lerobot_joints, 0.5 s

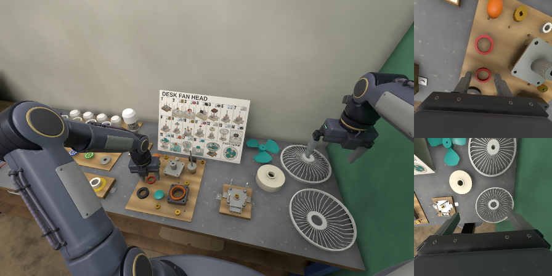R joints -18 17 -20 83 -14 80 1, 465 -280 284, 0 0 -100, -1 -100 0, 110. L joints 28 33 11 106 -39 42 24, 425 342 28, -1 0 -100, 24 -97 0, 54. Torso joints 515. Base. Camera 53 16 711, 69 14 -71, 19 -98 0
{"right_j1.pos": -17.8, "right_j2.pos": 17.2, "right_j3.pos": -20.4, "right_j4.pos": 83.1, "right_j5.pos": -14.3, "right_j6.pos": 80.3, "right_j7.pos": 1.1, "right_grip.pos": 100, "left_j1.pos": 28.2, "left_j2.pos": 32.5, "left_j3.pos": 11.1, "left_j4.pos": 106.1, "left_j5.pos": -38.6, "left_j6.pos": 42.1, "left_j7.pos": 24.2, "left_grip.pos": 49, "t1.pos": 515.2, "forward.pos": 0.0, "left.pos": 0.0, "turn_left.pos": 0.0}

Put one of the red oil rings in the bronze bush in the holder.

{"right_j1.pos": -17.8, "right_j2.pos": 17.2, "right_j3.pos": -20.4, "right_j4.pos": 83.1, "right_j5.pos": -14.3, "right_j6.pos": 80.3, "right_j7.pos": 1.1, "right_grip.pos": 100, "left_j1.pos": 28.1, "left_j2.pos": 33.2, "left_j3.pos": 10.5, "left_j4.pos": 106.5, "left_j5.pos": -39.3, "left_j6.pos": 40.7, "left_j7.pos": 24.8, "left_grip.pos": 12, "t1.pos": 515.2, "forward.pos": 0.1, "left.pos": 0.0, "turn_left.pos": 0.0}
